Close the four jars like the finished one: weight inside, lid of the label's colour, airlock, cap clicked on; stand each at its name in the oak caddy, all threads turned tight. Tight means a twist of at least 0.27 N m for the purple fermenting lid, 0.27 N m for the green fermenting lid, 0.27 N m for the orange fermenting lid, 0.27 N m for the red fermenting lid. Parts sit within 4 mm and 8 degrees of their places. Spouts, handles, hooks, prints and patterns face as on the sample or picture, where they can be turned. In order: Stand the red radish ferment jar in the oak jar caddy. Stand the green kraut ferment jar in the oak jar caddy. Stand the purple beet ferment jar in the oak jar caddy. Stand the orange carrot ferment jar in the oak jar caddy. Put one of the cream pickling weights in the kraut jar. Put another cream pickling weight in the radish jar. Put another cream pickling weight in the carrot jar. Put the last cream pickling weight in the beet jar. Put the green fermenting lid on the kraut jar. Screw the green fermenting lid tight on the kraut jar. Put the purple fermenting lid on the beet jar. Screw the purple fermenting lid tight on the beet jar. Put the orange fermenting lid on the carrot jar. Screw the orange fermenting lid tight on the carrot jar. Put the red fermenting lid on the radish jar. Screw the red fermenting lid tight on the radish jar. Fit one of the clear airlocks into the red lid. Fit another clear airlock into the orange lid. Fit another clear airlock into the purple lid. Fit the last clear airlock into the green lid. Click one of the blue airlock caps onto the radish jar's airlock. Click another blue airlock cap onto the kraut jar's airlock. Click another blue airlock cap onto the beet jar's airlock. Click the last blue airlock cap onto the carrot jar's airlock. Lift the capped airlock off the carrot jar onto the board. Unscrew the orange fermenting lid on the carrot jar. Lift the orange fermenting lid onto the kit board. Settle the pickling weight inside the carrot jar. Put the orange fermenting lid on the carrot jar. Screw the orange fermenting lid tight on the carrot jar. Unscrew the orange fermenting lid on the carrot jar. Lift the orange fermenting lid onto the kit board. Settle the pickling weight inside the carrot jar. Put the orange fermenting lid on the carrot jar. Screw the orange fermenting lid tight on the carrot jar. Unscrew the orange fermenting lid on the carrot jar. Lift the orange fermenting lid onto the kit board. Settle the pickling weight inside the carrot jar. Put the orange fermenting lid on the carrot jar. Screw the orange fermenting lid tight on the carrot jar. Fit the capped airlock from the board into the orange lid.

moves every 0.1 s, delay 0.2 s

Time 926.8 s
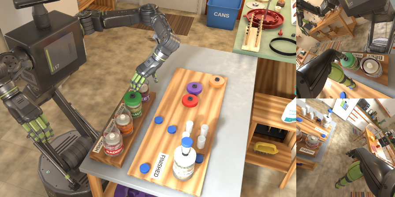C543 R411678405500600500582500443096t515488623i521606624m504606625r487607622l472604602e329673407 L501705493499600500589501546093t515508624i521402627m504398625r488398622l472400605e505661570

L531510520500470499500e494504535
L531510519499470500500e493502532
L531511519499469500500e493504529
L531511519500469500500e492504527
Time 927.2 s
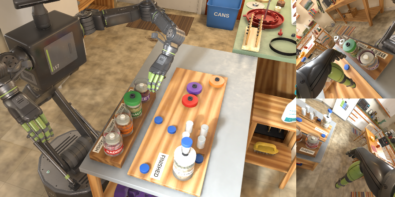C543 R411678405500600500582500443096t515488623i521606624m504606625r487607622l472604602e329674407 L515710501499600499559501581093t515508624i521402627m504398625r488398622l472400605e503663585

L531511520500469500500e492503524
L531510519500470499500e492501521
L530510519500470499500e493500517
L531510519501469500500e493499515
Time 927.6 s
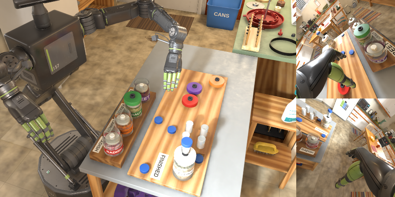C543 R411678406500600500582500443096t515488623i521606624m504606625r487607622l472604602e329673407 L530715510500600499511501599093t515508624i521402627m504398625r488398622l472400605e499664599

L531510519500469500500e494499512
L531510519500469500500
L530511519500470500500
L531510519500469499500
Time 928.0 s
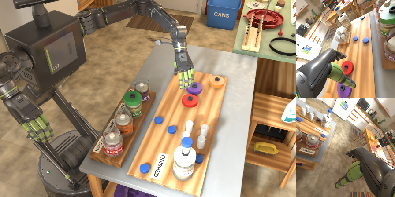C543 R411678406500600500582500443096t515488623i521606624m504606625r487607622l472604602e330674406 L544720518499600499465500594093t515508624i521402627m504398625r488398622l472400605e497664604

L530510519501469500500
L527509516500473500500
L522508513500477500500
L515510510500483500500
